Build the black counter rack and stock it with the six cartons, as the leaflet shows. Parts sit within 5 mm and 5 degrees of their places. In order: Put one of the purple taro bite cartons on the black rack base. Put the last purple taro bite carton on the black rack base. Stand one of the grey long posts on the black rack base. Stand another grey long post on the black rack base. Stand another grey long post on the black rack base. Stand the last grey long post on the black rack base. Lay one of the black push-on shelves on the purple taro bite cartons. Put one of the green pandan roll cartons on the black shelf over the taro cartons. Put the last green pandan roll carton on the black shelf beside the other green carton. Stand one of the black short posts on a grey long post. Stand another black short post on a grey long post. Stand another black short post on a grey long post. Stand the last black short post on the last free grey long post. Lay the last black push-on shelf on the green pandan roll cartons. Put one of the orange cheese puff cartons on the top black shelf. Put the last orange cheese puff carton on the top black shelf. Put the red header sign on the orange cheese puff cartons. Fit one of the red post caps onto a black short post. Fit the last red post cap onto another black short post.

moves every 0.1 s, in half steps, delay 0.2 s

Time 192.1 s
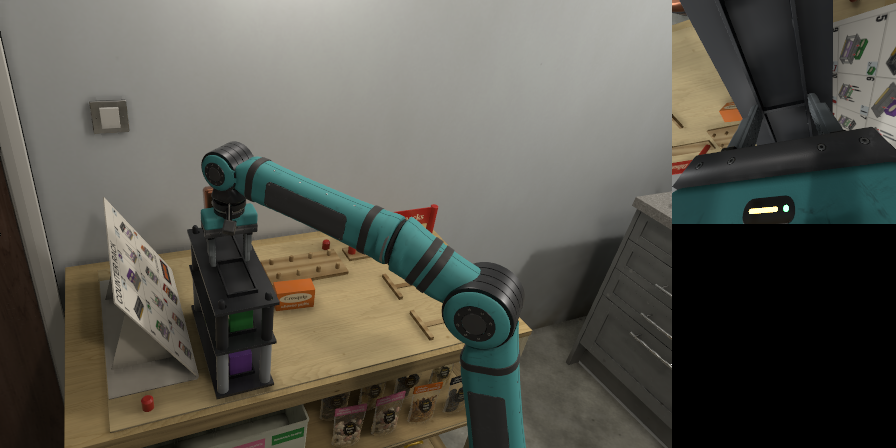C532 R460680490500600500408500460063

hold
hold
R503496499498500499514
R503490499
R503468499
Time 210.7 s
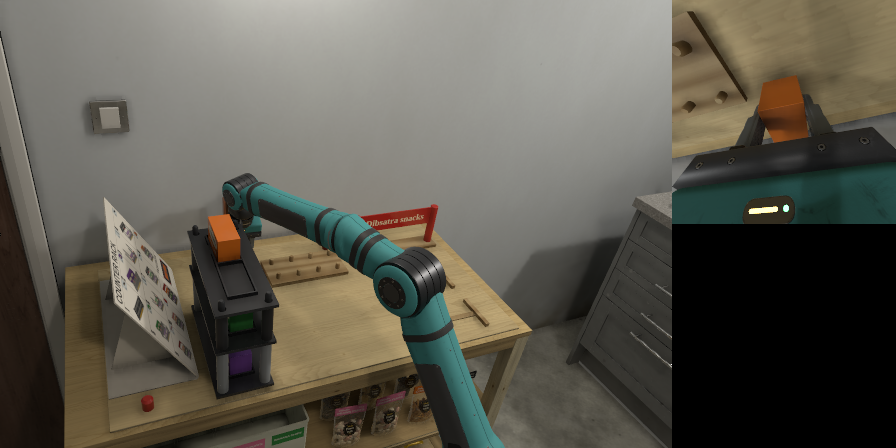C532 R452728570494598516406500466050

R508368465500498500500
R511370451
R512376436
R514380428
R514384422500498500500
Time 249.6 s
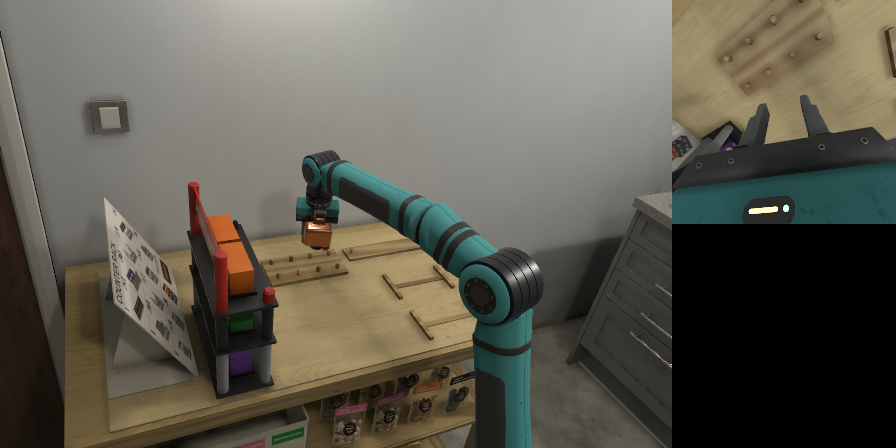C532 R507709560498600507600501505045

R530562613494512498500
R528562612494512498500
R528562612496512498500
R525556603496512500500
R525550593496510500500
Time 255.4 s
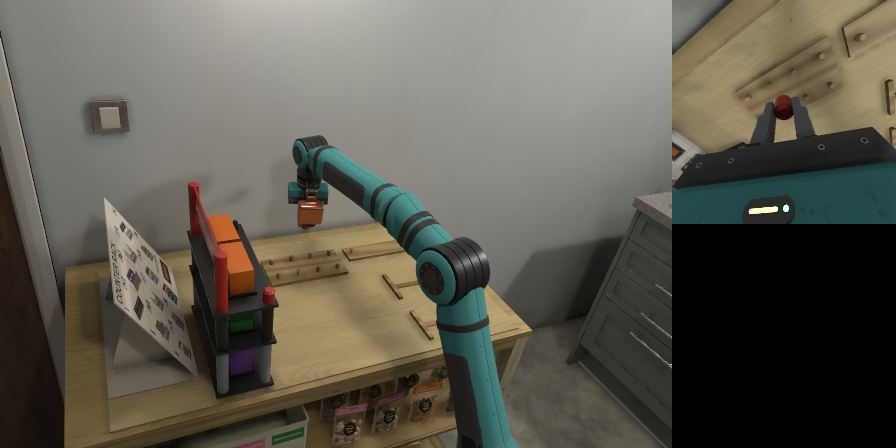C532 R496706578500600500599500515024

R438414412500474500500
R435420410500474500500
R432424408499474502500
R430430406499474502500
R430434402499472502500
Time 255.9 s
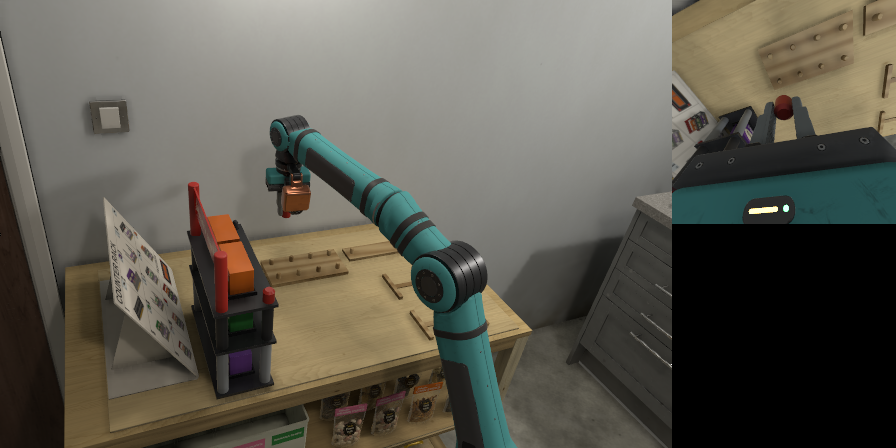C532 R482687560501600500594499533024

R429438401500472500500
R434444405498472499500
R454460433
R476478465499490502500
hold
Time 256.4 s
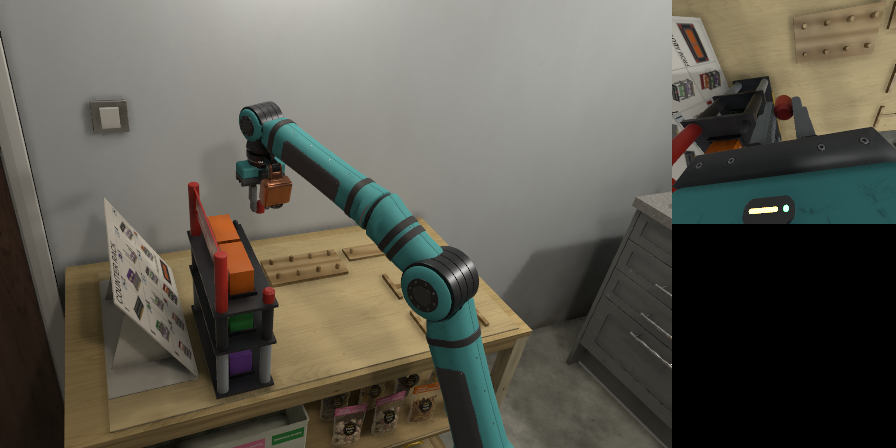C532 R466674539501600500586499551024

hold
hold
R492498483
R480498468
R471496456
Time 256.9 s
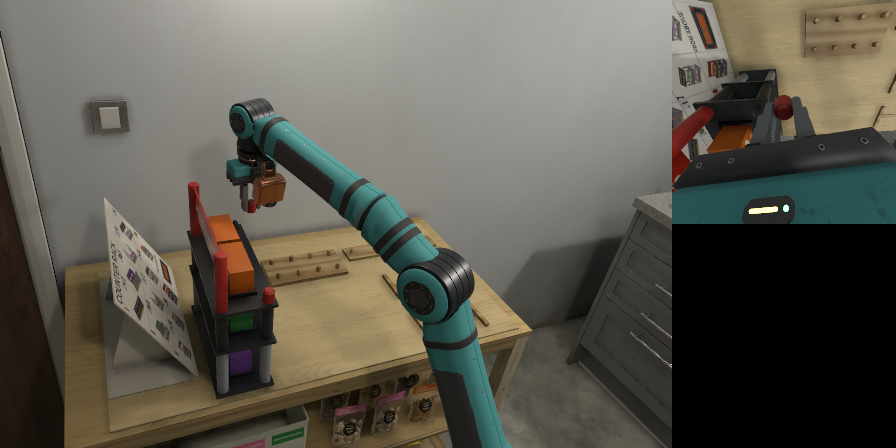C532 R465673537500600500584500554024

R470496455500498500500
R474496462
R481496471
R489496481
R494496487
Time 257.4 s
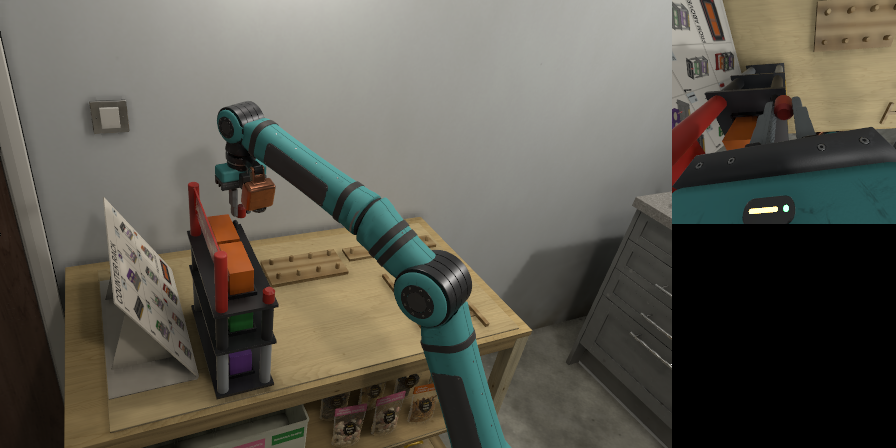C532 R458673529500600500584500554024

hold
hold
R501498498
hold
hold
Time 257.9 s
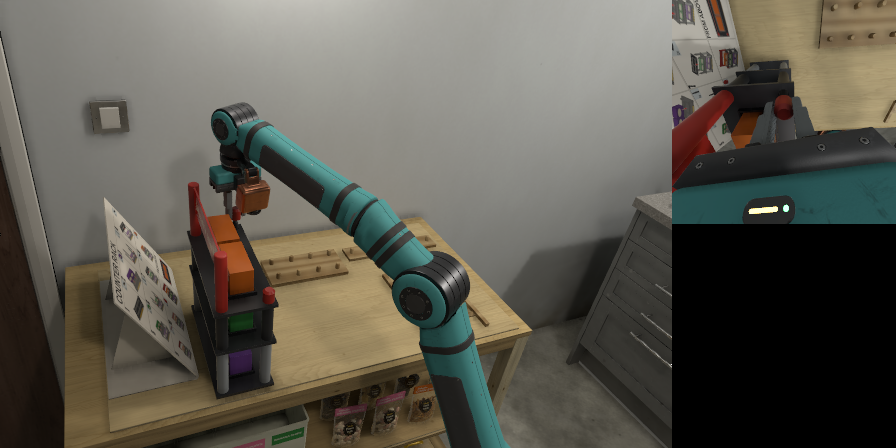C532 R457673527500600500584500554024

R503498499
R503504499
R503508499
R501510498
R501510498
R501510498
R503510499
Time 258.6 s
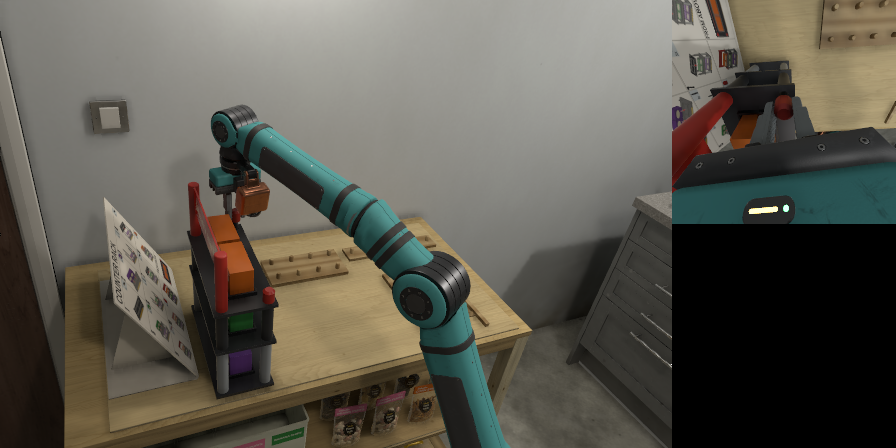C532 R456674527500600500584500554024

R504512498
R504512498
R504512498
R503510499
R503512499
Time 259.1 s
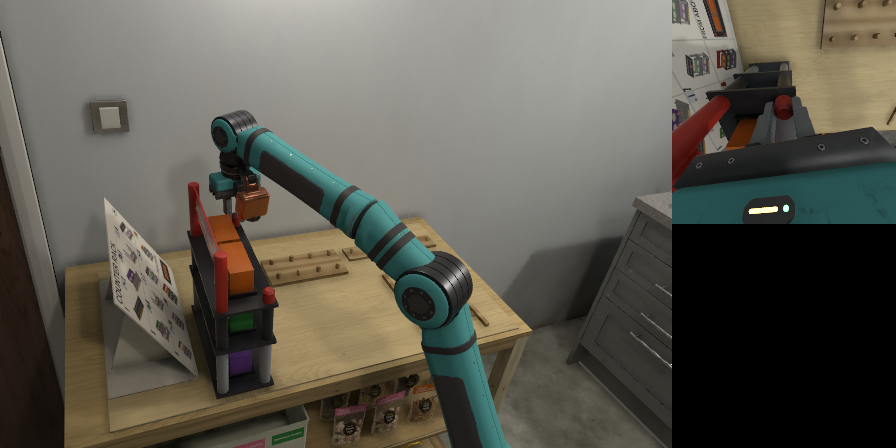C532 R456678527500600500584500554024

R503512499
R501512498
hold
R501506498
hold
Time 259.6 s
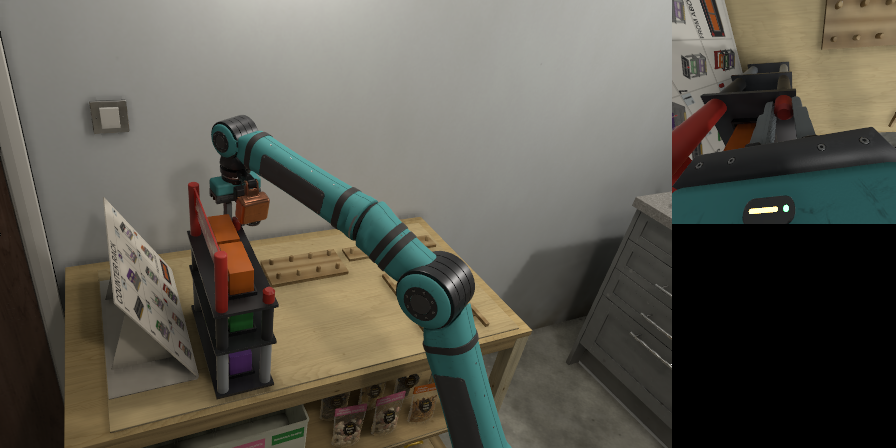C532 R457680527500600500584500554024

hold
R501502498500500500515
R501494498
R504470498
R508444498499500502503
R525436506496504507500
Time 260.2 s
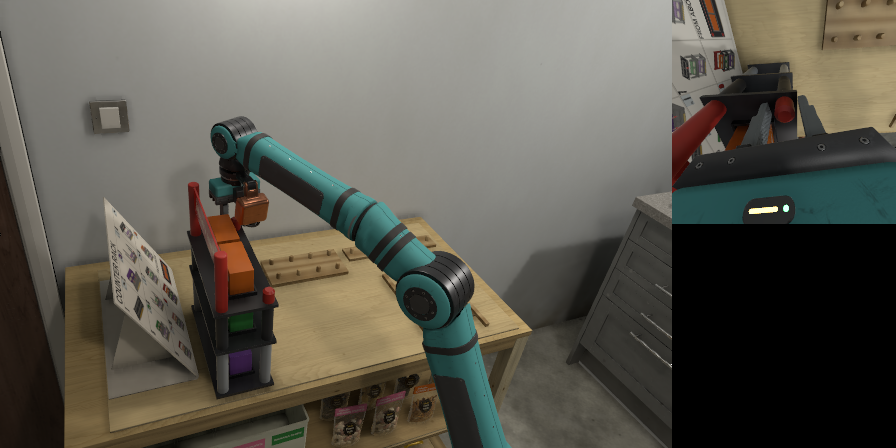C532 R456680527500600500584500554039

R546444518494508513506
R575464531491512518500
R596486538488516523506
R605504542486518527500
R607510542484518528504
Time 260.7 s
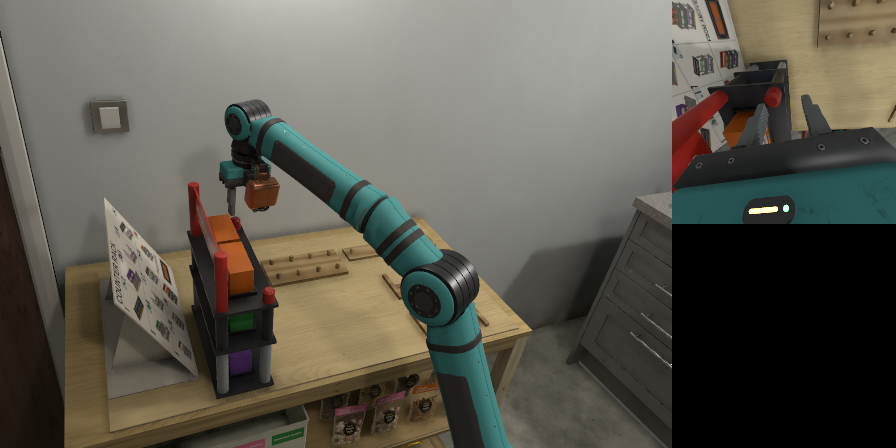C532 R465670531493600496586508550054

R599510539487518525500
R587508536488516521500
R567504526493512516500
R549502519495508513500
R532500511497504507500
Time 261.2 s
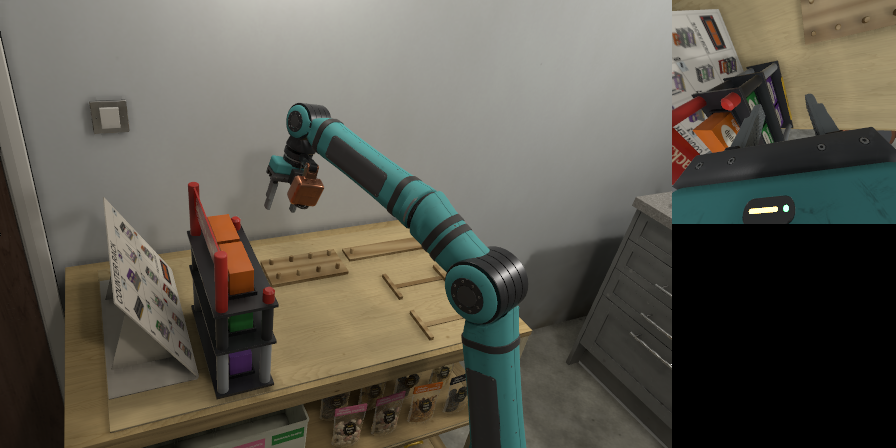C532 R485672539473596488588529537058

R521500506497502503503
R513500505499502502500
R506498500
hold
R503496497500500500500
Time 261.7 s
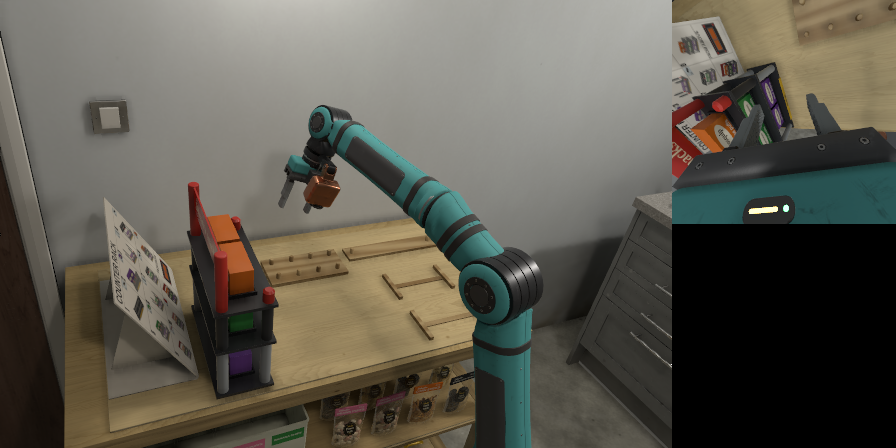C532 R491673542468594487588534533061

R503496499
hold
hold
hold
E498498
E489482
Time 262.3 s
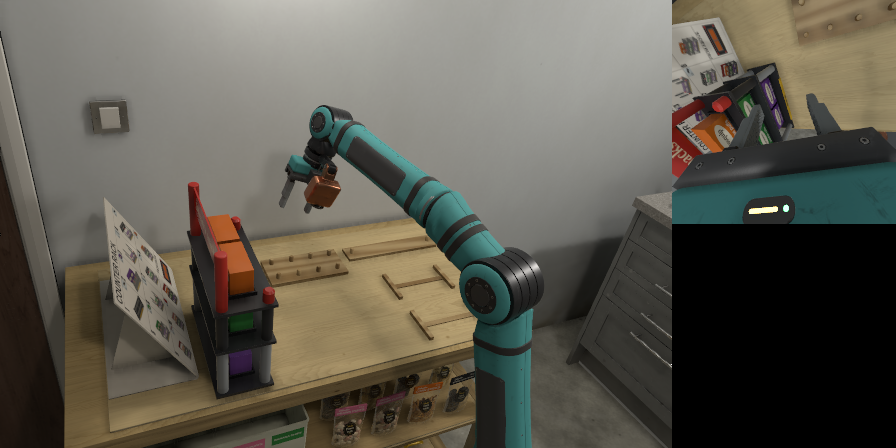C532 R491673542468594487588534533061

E474452
E457421
E446401
E446400
E457421
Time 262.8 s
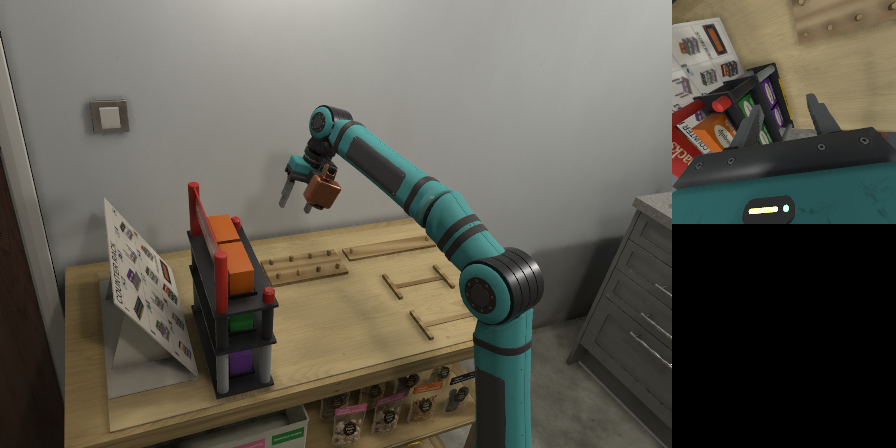C532 R491673542468594487588534533061

hold
hold
hold
hold
hold
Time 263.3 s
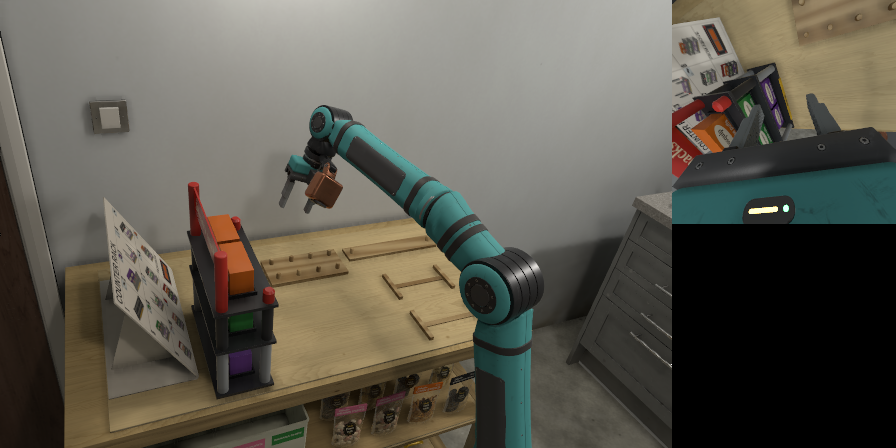C532 R491673542468594487588534533061

hold
hold
hold
hold
hold
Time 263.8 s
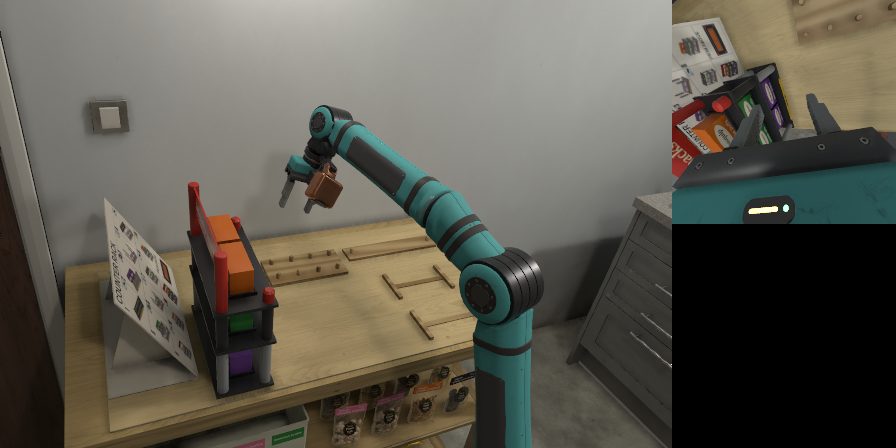C532 R491673542468594487588534533061

hold
hold
hold
hold
hold
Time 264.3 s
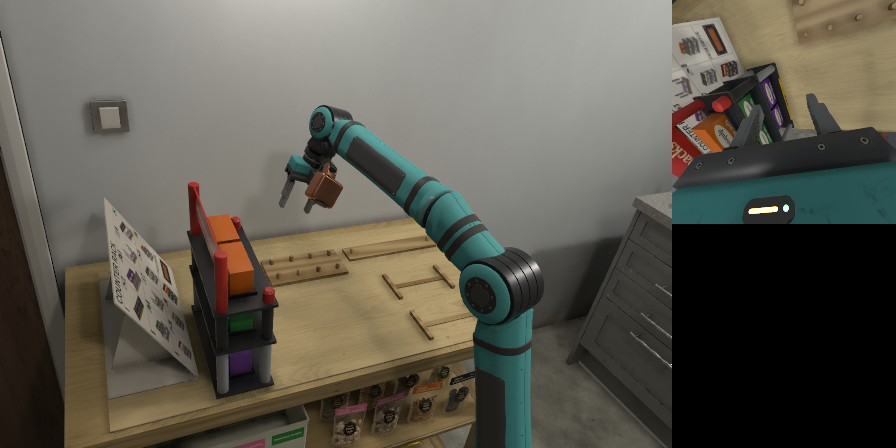C532 R491673542468594487588534533061

done
